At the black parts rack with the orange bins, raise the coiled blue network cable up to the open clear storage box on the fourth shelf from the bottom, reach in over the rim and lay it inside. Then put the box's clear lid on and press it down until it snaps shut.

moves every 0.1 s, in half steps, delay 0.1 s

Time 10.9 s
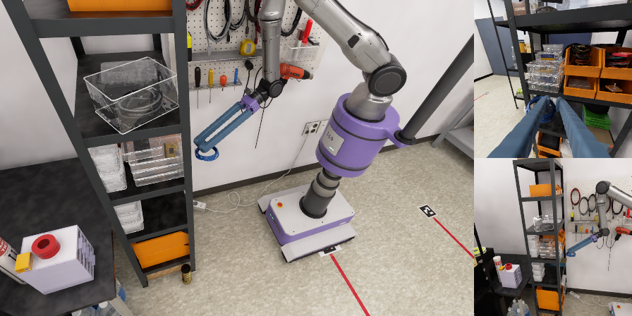C546 R485698455427546449449513585021e553541510

R515388503494498503500
R513386502494498503500
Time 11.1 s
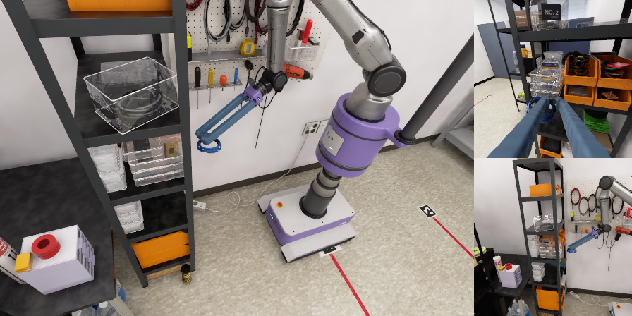C546 R487686455427545448448514585021e561531511

R510388500494498503500
R506388501495500505500
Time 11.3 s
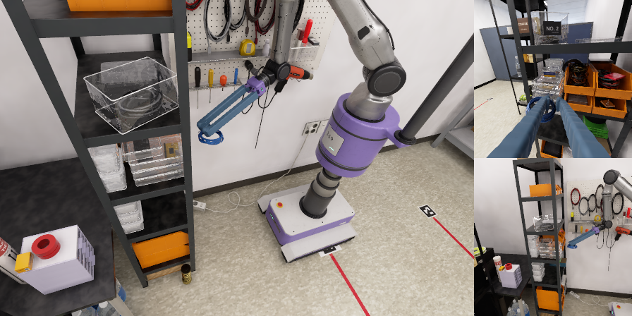C546 R488674455427543447448515584021e570520511

R504388499495500505500
R502386498495500507500
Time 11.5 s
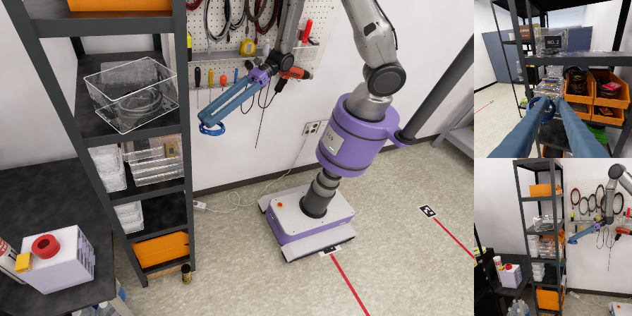C546 R489663455426541446448515584021e579511510

R501386496
R499388496497500507500
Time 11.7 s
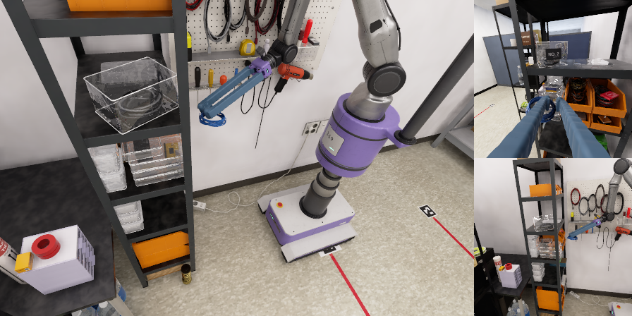C546 R489651455426539446447516584021e589503508

R497388494495498507500
R495388495495498507500
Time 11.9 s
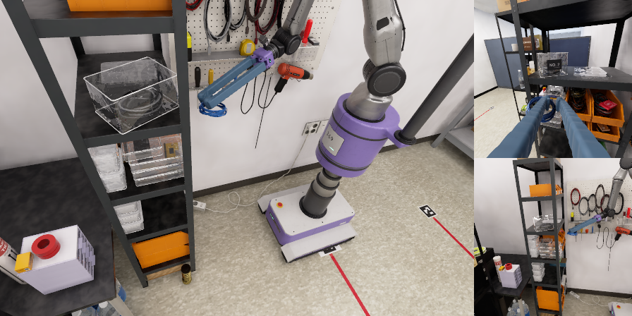C546 R489639454425538446447515584021e600495506

R490388492497500507500
R490388490497500507500
